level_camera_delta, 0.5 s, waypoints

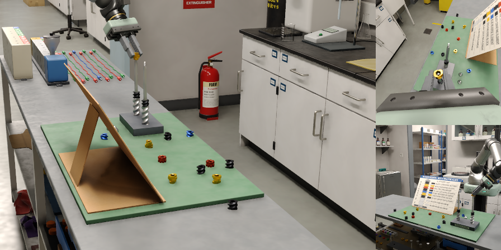R -165 414 1962, 47 73 -50, -73 0 -68, 21. Base. Camera 661, 0 32 95, 100 -1 0

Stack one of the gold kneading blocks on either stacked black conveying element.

R501564500500500500479 B500500500
